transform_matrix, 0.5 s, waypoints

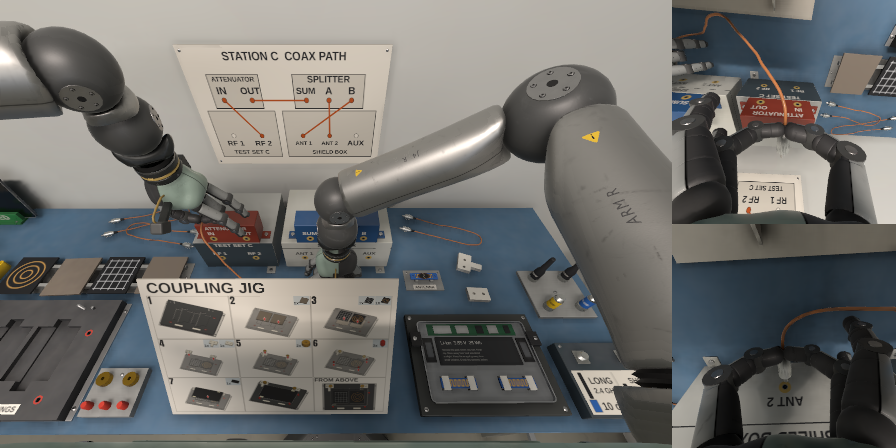R 478 1 39, 11 0 -99, -3 100 0, 0, tips 0 -9 129, 23 73 147, 0 7 131, -23 74 147. L 493 269 242, 17 0 -99, 0 100 0, 0, tips 0 9 129, 23 -78 145, 0 -7 131, -23 -78 145. Base. Head 0 49. Camera 133 2 648, 66 0 -75, 0 -100 0
right matrix: -0.994 -0.032 0.106 0.478 -0.032 0.999 0.005 0.001 -0.106 0.001 -0.994 0.039; gripper: 0.000; thumb: 0.000 -0.009 0.129; index: 0.023 0.073 0.147; middle: 0.000 0.007 0.131; ring: -0.023 0.074 0.147
left matrix: -0.986 0.003 0.168 0.493 0.003 1.000 0.001 0.269 -0.168 0.002 -0.986 0.242; gripper: 0.000; thumb: 0.000 0.009 0.129; index: 0.023 -0.078 0.145; middle: 0.000 -0.007 0.131; ring: -0.023 -0.078 0.145
base: 0.000 0.000 0.000
head: 0.001 0.850

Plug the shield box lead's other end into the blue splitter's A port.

right matrix: -0.993 -0.031 0.110 0.479 -0.031 1.000 0.002 0.000 -0.110 -0.002 -0.994 0.039; thumb: 0.000 0.001 0.122; index: 0.023 0.078 0.145; middle: 0.000 -0.011 0.119; ring: -0.023 0.077 0.145
left matrix: -0.986 0.003 0.168 0.494 0.003 1.000 0.001 0.267 -0.168 0.001 -0.986 0.242; thumb: 0.000 0.000 0.122; middle: 0.000 0.010 0.119
